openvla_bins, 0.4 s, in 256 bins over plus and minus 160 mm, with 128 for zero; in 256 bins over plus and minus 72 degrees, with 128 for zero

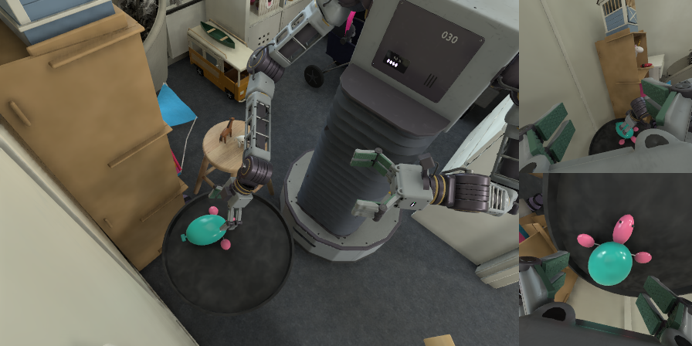R -131 132 1023, -53 61 59, 37 79 -48, 112. L 201 18 654, -99 -10 11, 14 -84 53, 112. Camera 1527, 8 -55 -83

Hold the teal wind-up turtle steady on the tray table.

127 133 125 128 128 128 255 128 128 128 128 128 128 255
